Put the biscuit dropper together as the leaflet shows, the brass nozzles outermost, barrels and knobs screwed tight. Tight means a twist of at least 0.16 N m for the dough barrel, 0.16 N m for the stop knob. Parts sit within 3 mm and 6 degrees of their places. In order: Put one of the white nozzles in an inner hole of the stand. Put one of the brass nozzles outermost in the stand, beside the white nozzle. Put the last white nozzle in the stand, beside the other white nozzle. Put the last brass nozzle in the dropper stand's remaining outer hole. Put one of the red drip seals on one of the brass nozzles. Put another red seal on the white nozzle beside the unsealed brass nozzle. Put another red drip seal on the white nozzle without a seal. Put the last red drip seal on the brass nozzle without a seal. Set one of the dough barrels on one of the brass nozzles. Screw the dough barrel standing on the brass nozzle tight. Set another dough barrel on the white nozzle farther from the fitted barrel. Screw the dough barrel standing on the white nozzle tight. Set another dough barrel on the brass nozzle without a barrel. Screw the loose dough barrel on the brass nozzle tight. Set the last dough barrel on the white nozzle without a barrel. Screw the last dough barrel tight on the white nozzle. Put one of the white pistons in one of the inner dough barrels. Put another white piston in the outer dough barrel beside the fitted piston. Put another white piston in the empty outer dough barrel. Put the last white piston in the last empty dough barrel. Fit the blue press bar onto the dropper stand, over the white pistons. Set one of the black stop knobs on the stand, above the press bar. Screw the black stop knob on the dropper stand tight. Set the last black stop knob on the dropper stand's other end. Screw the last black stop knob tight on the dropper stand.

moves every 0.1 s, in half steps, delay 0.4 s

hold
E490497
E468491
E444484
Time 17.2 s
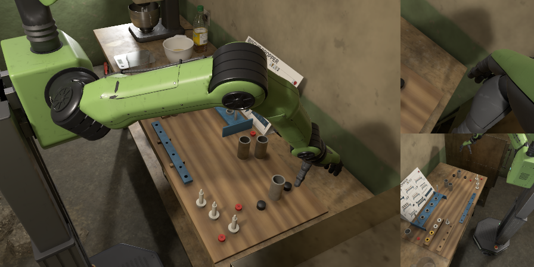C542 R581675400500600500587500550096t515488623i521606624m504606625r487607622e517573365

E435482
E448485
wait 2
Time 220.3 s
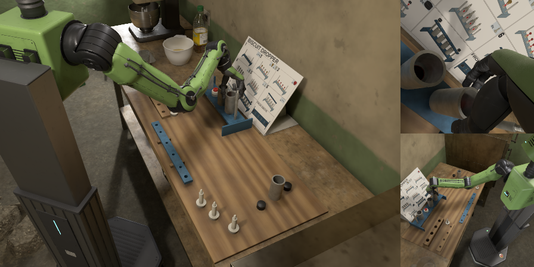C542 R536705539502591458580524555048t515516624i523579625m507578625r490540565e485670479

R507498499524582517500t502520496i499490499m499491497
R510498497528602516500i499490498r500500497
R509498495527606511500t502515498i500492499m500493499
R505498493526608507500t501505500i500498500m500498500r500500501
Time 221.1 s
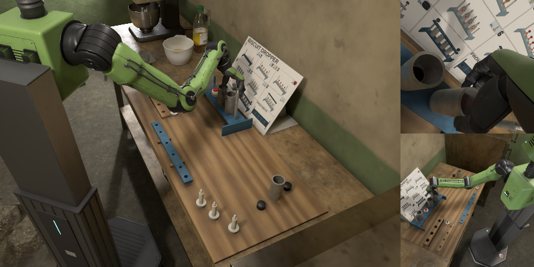C542 R536705539483594471595523520041t514519624i524576625m506574625r490540562e487667484

R497500505482418500500i500502500m500503500
R495500507476398496500t501497500m500502500r500500501
R492502506472394492500t501505500i500496500m501496500r500500502
R490502503471396487500i500495500r500500502
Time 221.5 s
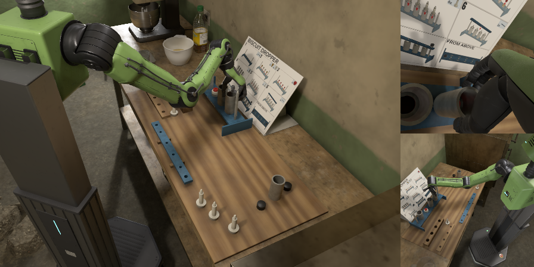C542 R536705539476596485597523490048t514516624i524580626m506578625r490540564e487666484

R488502504473404483500i500495500m500496500
R490502503484440487500t500504500i500499500m500496500
R496502501496484495500t500506499i500497499m500498499
R506500501510540510500t500514498i500493499m500494499r500500497
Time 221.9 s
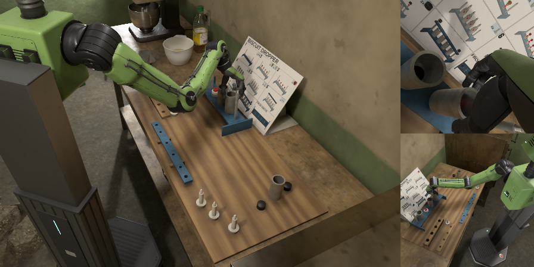C542 R536705539502591458580524555048t515516624i524580626m506578625r490540565e485670479

R510498500522582518500t500519496i499490499m500491498
R510498497527602517500r500500497
R509498495527606511500t501515497i499492499m500493498
R506498492525606505500t501505500i500498500m500498500r500500501
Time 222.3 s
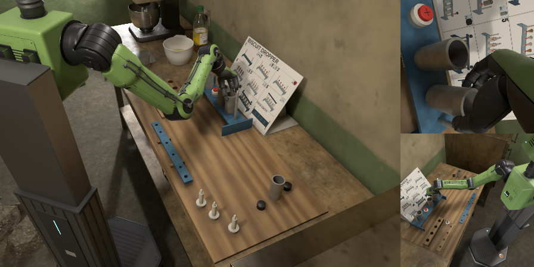C542 R536705539524586454559525577043t516519624i524578625m506576625r490540566e483672476

R505500491523598499500t501499500i500502500m500501500
R503500495514562499500t500498500i500503500m500503500
R500500497503516500500t500497500i500505500m500504500
R498500501491460502500t501497500m500504500
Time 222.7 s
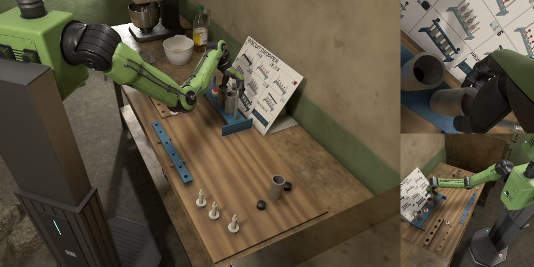C542 R536705539483594472595523519041t514519624i524576625m507575624r490540562e487667484

R497500505482416500500t501496500i500501500
R494500508476396496500t500497500r500500501
R491500508474394493500t500506500i500496500m500496501r500500502
R489502506471396487500t500506500i500495500r500500502
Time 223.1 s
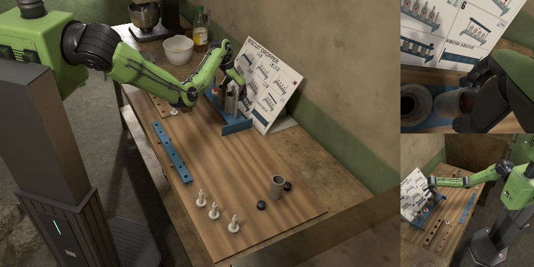C542 R536705539476596485597523489048t515516625i524580626m507579625r490540564e487666484

R488504504473404483500i500495500m500495500
R491502502484440487500t500500499i500499500m500499500
R496502501496484495500t500508499i500495499m500497499r500500499
R503500500510540510500t500515497i499491499m499493498r500500497
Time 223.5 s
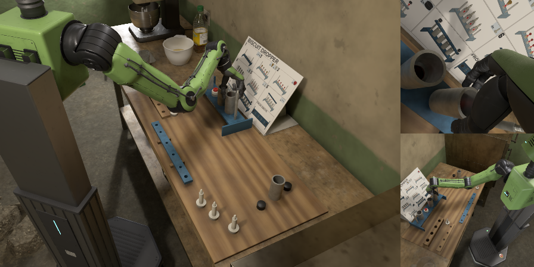C542 R536705539502591458580524555047t515516625i524579626m507578625r490540565e485670479

R507498499522582518500t501520496i499489498m499491497
R510498497527602517500r500500497
R509498495527606511500t502515498i499491499m500493499
R506498492527606504500t501505499i500498500m500498500r500500501
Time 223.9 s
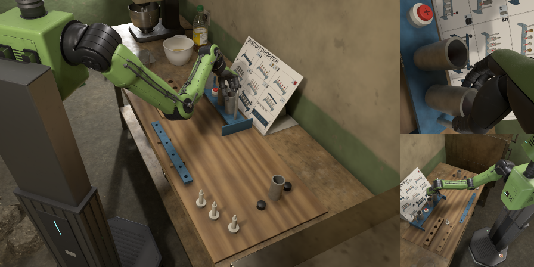C542 R536705539522586454561524575043t515519624i524578625m507576625r490540565e484671478

R505498493523600499500t501499500i500502500m500501501
R502498496513562500500t501498500i500503500m500503500
R500500500503516500500t501497500i500504500m500504500
R498500501490460500500t501497500i500504500m500504500
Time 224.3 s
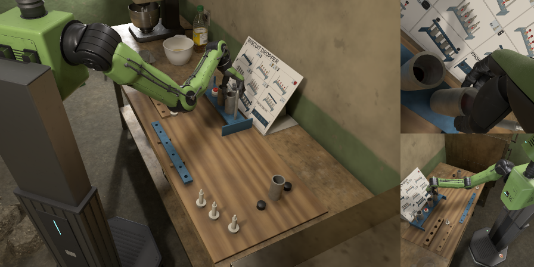C542 R536705539483594472595523519041t513520624i524577625m506574625r490541562e487667484

R497500505482416500500i500502500m500503500
R494500505476396496500t501497500r500500501
R491502505472394492500t501505500i500496500m501496500r500500503
R491502505471396487500i500495500
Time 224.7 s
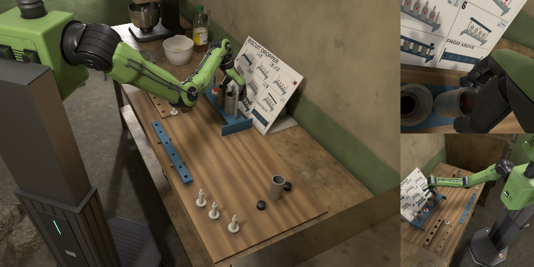C542 R536705539476596486597523489047t514517624i524580625m506578625r490541563e487666484

R488502504473404483500i500495500m500496500
R491502502484438487500t500499500i500499500m500496500
Rt500506499i500497500m500498500r500500499
Rt500514498i499493499m500495499r500500497
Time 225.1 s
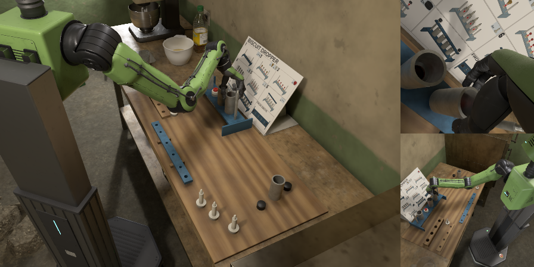C542 R536705539502591458580524555047t515517624i524580625m506578625r490540565e485670479

Rt501520496i499490499m500492498
Rr500500497
Rt502520495i499488498m500490497r500500497
R501500502505522506500r500500497
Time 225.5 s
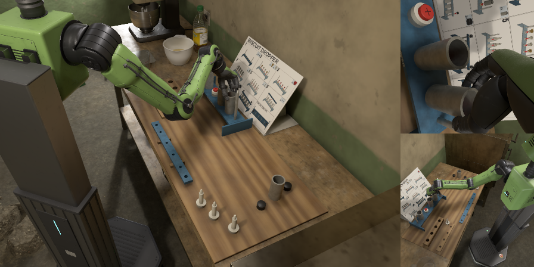C542 R536705539525585454558525578044t516518624i524578626m506575625r490541566e483672476

R506498501517562514500r500500497
R508498501525594518500r500500497
R509498498527606514500
R506498495528608508500t502510498i500495499m500496499
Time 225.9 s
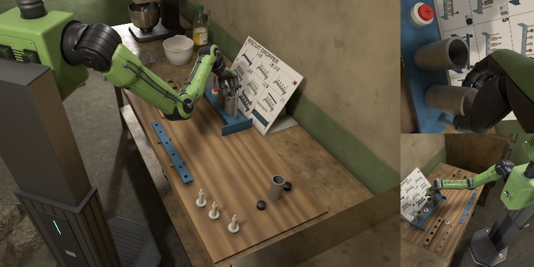C542 R536705539525585454558525578041t515520624i523577625m506574625r490541562e483672476

R505498493525608503500t501500500i500501500m500500501r500500502
R502500496518584500500t501499500i500502500m500502500r500500502
R500500497507542499500t501498500i500503500m500503500
R498500501497488500500t501497500i500504500m500503500
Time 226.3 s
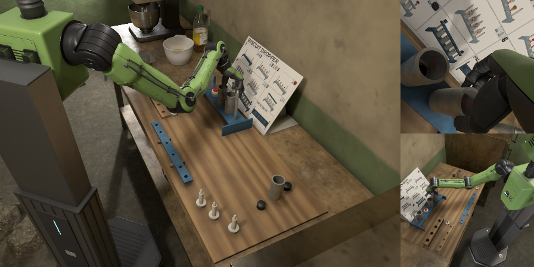C542 R536705539486594468593523528040t514520624i523576625m506574624r490541558e486667483

R498500504486436501500t501495500i500505500m500504500r500500502
R495500504477406498500i500502500r500500504
R494500505475396495500r500500504
R491500505473394489500t500506500i500491500m500496500r500500504
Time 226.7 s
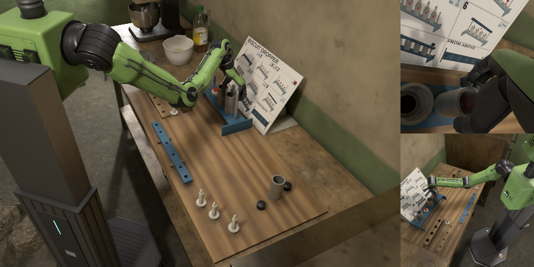C542 R536705539475596488596523485045t514518624i524578625m506577625r490541560e487666485

R488502504472396484500t500506500i500495500
R490504503477420485500i500495500
R494502502488462492500t500499500i500501500m500496501
R500500500504512502500m500496501
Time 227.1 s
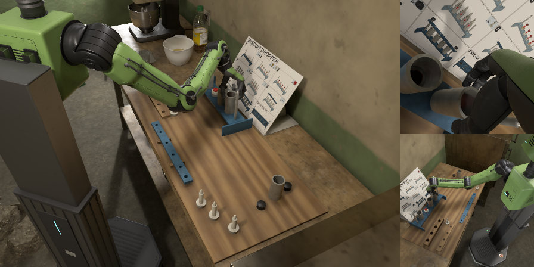C542 R536705539497592461585523547053t515513624i524582625m506581625r490540564e485670480

R506500501517564515500t500501500i500499500m500501500
R509500498525594518500t500508499i500495499m500497498r500500499
R509498495527604514500t501516498i499491499m500493498r500500497
R508496491526606507500t501513498i499493499m500494499
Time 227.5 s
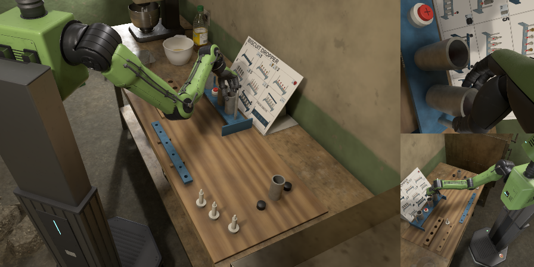C542 R536705539524586454559525577045t515517624i524579625m506576625r490540566e483672477

R505496491525608503500t501504500i500498500m500499500r500500499
R504498492519584498500t500495500i500503500m500504500r500500502
R502498496509540498500t500493500i500504500m500505500r500500503
R500498500497486500500t500493500i500504500m500505500
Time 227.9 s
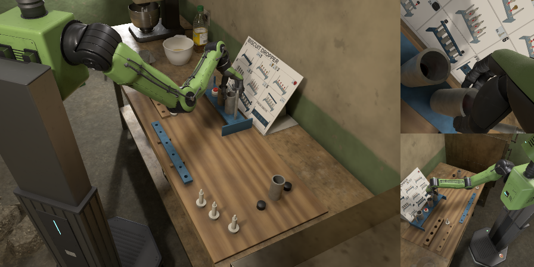C542 R536706539486594468593523528042t515520624i524577625m506576625r490541564e486667483

R497500505486434501500m500502500
R495502507477404498500t500499500
R492502506475394495500
R489500506473394489500t500506500i500495500m500495500
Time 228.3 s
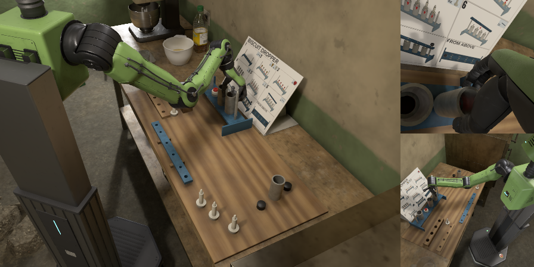C542 R536705539475596488596523484048t515516624i524579625m507579625r490540565e487666485

R488502505472396484500
R490502503477420485500i500495500m500495500
R494502502488462492500t500504500i499500500m500496500
R500500500504512505500t500504500m500496500
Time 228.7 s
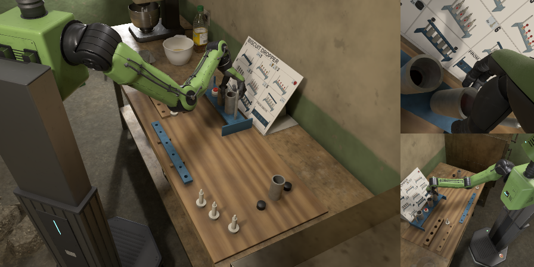C542 R536705539492593464589523539054t515512624i524582625m507581625r490540566e486668482

R507500499519564513500t501500500i500499500m499500500
R510500497527594517500t501507499i500495500m500497499r500500498
R509498495527604514500t502515497i500492499m500493498r500500497
R508498494526606510500t501508499i500497499m500496499r500500499
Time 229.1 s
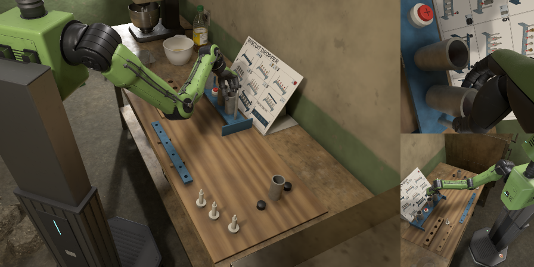C542 R536705539525585454558525578044t515518624i524578625m507576625r490540566e483672476

R505498491525608503500t500499500i500502500m500500501r500500502
R502498493519584498500t500497500i499504500m500502500
R502498496509540498500t500496500i499505500m500503500
R499500498497486500500t500495500i500504500m500504500
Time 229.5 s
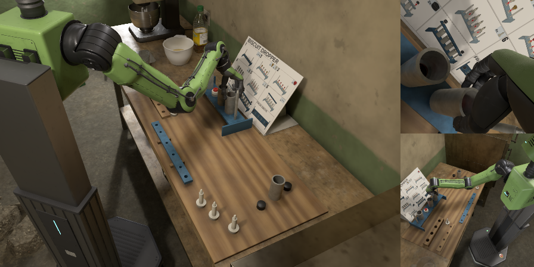C542 R536706539490593465590523536042t515519624i524577625m506575625r490541565e486668482

R497500503486434501500i500501500
R495500507476404499500
R494500508475396495500i500499500m500501500
R489502506473396489500t501506500i501495500m500495500
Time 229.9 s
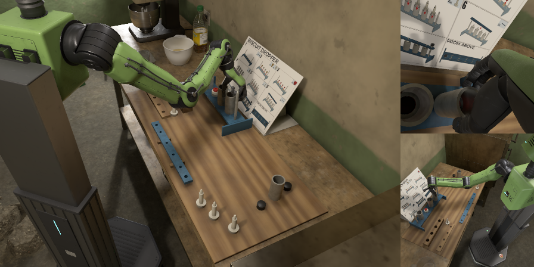C542 R536705539475596488596523484047t515516624i523580625m506578625r490541566e487666485

R488502504472396484500
R490502503477420485500i500495500m500495500
R494502502488460492500t500504500i500501500m500495500
R498502501503512503500i500498500m500498500r500500499
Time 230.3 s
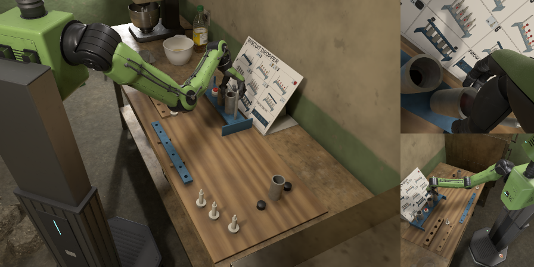C542 R536705539492593464589523539053t514513624i523581625m506581625r490541566e486668482

R504500499519564513500t500511498i499494499m500495498r500500497
R509498498527594517500t501518496i499489499m500492497
R509498495527604514500t502518496m500490497r500500497
R508498494528606508500t502509499i500496500m500496500r500500499
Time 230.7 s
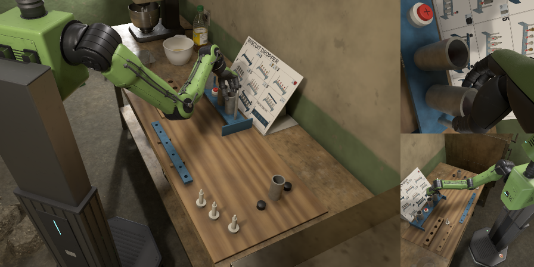C542 R536705539524585454559525577044t515518624i524579625m506575626r490541566e483672477

R506498492525606503500t500499500i500501500m500501501r500500502
R503498495518582500500t500498500i500503500m500502501
R500500497507542499500t500497500i500504500m500503500
R500500500497488500500t501496500i500505500m500504500
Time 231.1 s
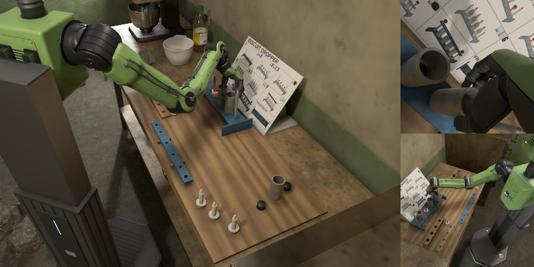C542 R536706539490593465590523536041t514520624i524577625m506575625r490541563e486668482

R498500504486434501500i500502500
R494500505477404498500t501496500m500503500
R492500506475396495500i500499500
R491502505473396489500t501506500i500495500m500495500r500500501
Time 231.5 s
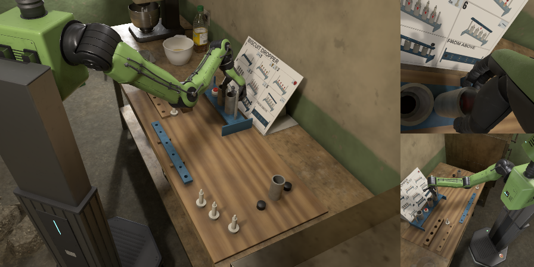C542 R536706539475596487596523485047t514517624i524580625m506578625r490541565e487666485

R488502504472394484500t500506500
R490504503477418485500t500505500i500495500m500495500
R494502502488460492500t500504500i499500500m500495500
Rt500506499i500497499m500497499r500500499
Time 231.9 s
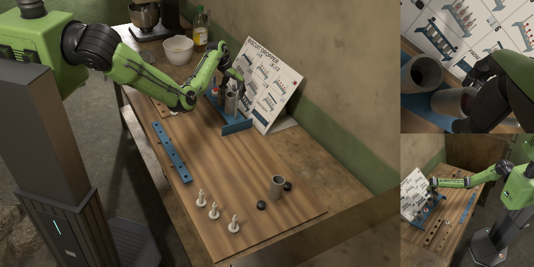C542 R536705539496592461585523547053t515513624i524581625m506581626r490541565e485670480

Rt501514498i499492499m500494498r500500497
Rt501519496i499489499m500491497
Rr500500497
R498500501503508500500t501520495i500489498m500490497r500500497
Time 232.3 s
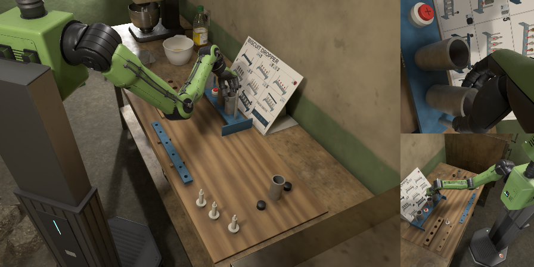C542 R536706539525585454557525578044t515518624i523579626m506575626r490541566e483672476

R503498500513542510500
R508498501521582516500r500500497
R510498500527602517500
R507496496527606511500t502515497i499492499m500493498
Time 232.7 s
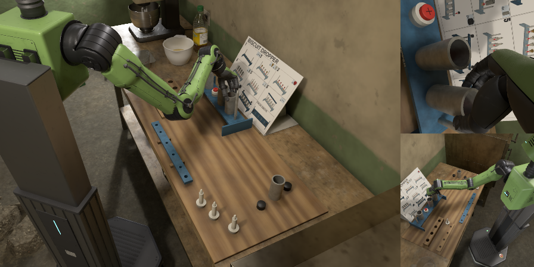C542 R536706539524586454559525577041t515520624i523577625m506574625r490541562e483672476

R505496493525608505500t501505499i500498500m500498500r500500501
R505498493523602502500t501500500i500502500m500501500
R502498496514564499500t501498500i500503500m500502500
R499498498504518499500t501497500i500504500m500503500
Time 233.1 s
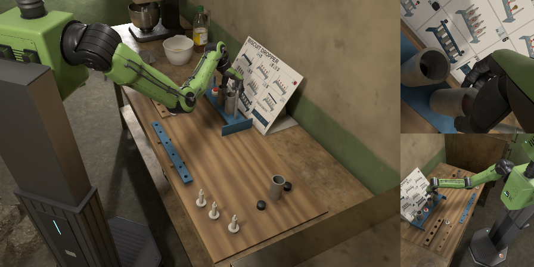C542 R536706539487594468593523529041t513519624i524576625m506574625r490541559e486668482

R498500501490462500500t501497500i500505500m500504500
R498502504480416501500t501495500i500502500m500504500r500500503
R497502505475398497500r500500504
R492500506474396493500t501505500i499495500m500496500r500500505
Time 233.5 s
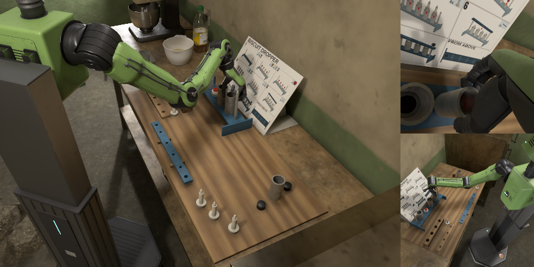C542 R536706539476596488596522485045t514517624i524578625m506577625r490541560e487666485

R488502504473396486500t500506500
R488502504475402482500i500495500
R491502502484438487500t500504500i501500500m500496500
R496500501495484497500t500499500m500496500
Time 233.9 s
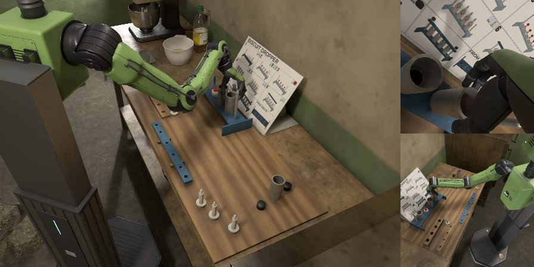C542 R536706539491593463589524539053t515513624i524581625m506581625r490541563e486668482

R506500501510540510500t500506500i499496500m500498500r500500499
R510500500522582518500t500513498i499491499m500495499r500500497
R510498497527602517500t501520496i499490499m500491498
R508498494527606511500t501515497i499494499m500494498
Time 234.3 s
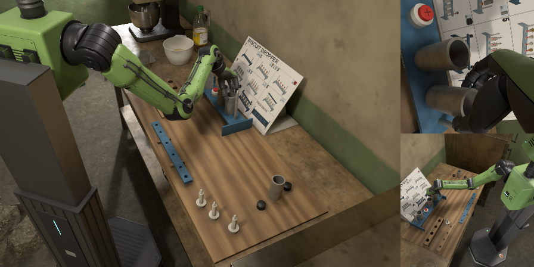C542 R536706539524586454559525577044t516518624i524579625m506576625r490541566e483672476

R506498492527606504500t501504500i500499500m500498500r500500501
R504498492523600499500t501498500i500502500m500501500r500500502
R503500495513564500500t501497500i500503500m500503500
R500500500503516500500t500496500i500504500m500504500
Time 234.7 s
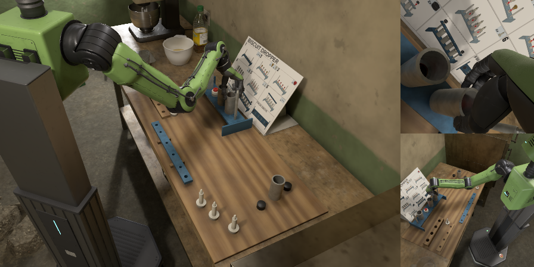C542 R536706539486594468593523528041t514520624i524576625m506575625r490541563e486668483

R497500503490458500500t500496500i500504500m500504500
R495500504482414500500t500496500i500502500
R494500505476396496500r500500501
R491500508474394493500t500506500i500496500m500496500
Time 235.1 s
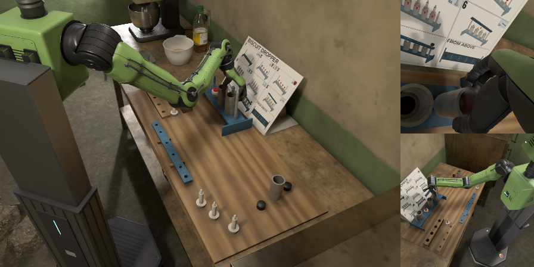C542 R536706539475596488596523485047t515516624i524579625m506578625r490541565e487666485

R489502506471396487500t500506500i500495500
R488504504475404482500i500495500m500496500
R491504502484440487500t500504500i500499500m500496501
R497502500495486497500t500499500m500496501
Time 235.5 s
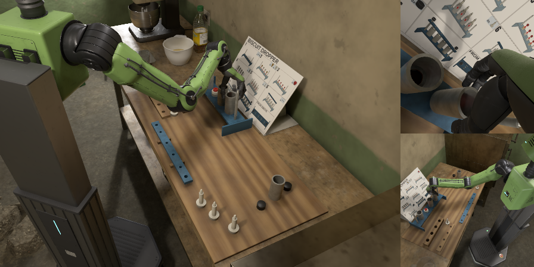C542 R536706539497592460585524547051t515514624i524580625m507580625r490541566e485669481

R504500499510540510500t500505499i499496499m500498499
R509500498522582518500t500513498i499491499m500494498r500500497
R510498497527602517500t501520496i499489499m499491497
R508498494527606511500t502514497i499493499m500494498r500500498
